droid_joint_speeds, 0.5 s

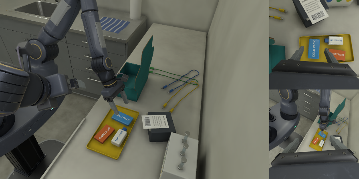R joints -19 15 -13 93 30 83 54, 401 -73 364, -18 71 -68, 83 48 28, 110. L joints 9 31 11 123 82 -19 81, 475 182 89, 46 -8 -89, -14 -99 2, 74. Torso joints 587. Base. Camera 714 -368 720, -23 72 -66, 93 36 6

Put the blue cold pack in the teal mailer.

[0.00, 0.00, 0.00, 0.00, 0.00, 0.00, 0.00, 0.00, -0.03, 0.05, 0.00, -0.02, -0.01, -0.07, 0.04, 0.33, 0.000, 0.000, 0.000, 0.000]
